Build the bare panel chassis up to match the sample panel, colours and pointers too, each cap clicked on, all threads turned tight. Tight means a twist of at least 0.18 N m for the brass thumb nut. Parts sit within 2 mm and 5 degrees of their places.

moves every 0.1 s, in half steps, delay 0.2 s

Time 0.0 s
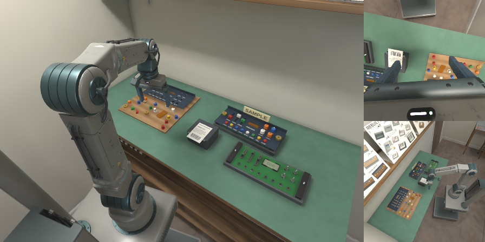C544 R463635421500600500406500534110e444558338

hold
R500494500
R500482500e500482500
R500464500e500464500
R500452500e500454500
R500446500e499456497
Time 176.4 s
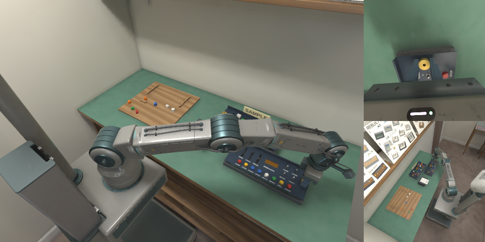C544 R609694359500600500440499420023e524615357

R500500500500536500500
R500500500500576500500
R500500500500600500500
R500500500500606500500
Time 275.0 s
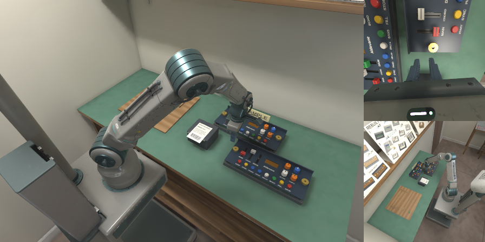C544 R542684414501600500452500412021e496566367

R389498567500484500500
R389498567499484502500
R389500567501486503500
R389500567502486501500
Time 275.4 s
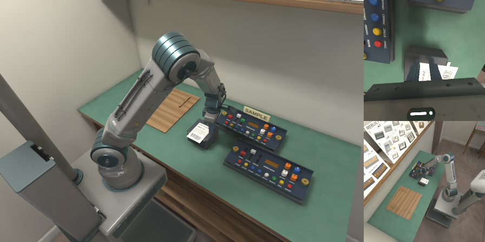C544 R518684429501600500463500407021e489560378

R388500569500484500500e474492552
R388498569499484502500
R391500568499484502500
R390500565500484500500
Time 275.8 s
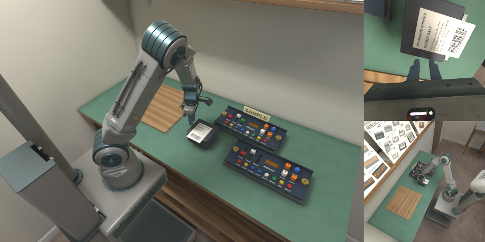C544 R495684444501600500473500404021e483559389

R389500567500484500500
R389500567500484500500
R391500568500484500500
R391500568502484501500
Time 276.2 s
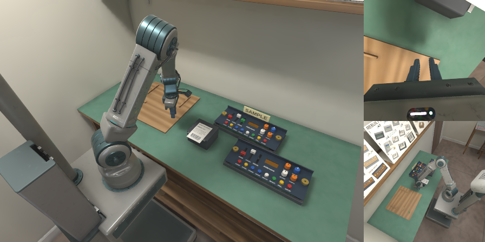C544 R471684458500600500485500401021e475559402

R389500567501484503500
R389500567499484502500
R389500567500484500500
R389500567500486500500
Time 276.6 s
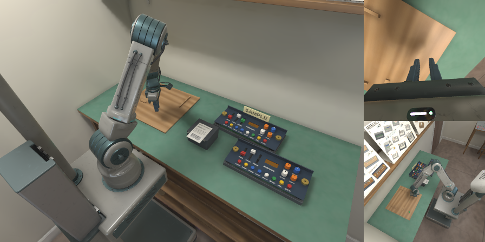C544 R448684473500600500497500400021e468564416

R389500567502486501500
R393504567502484501500e455542563
R407520558500486500500e459550563
R426536545500490500500
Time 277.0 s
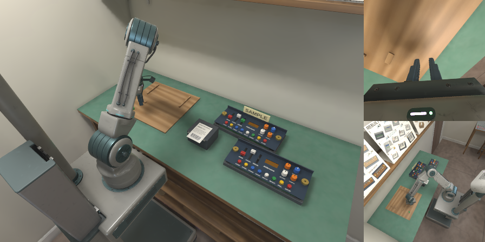C544 R424684487500600500508500400021e458571430

R457544526502494501500
R484540510
R497524501
hold
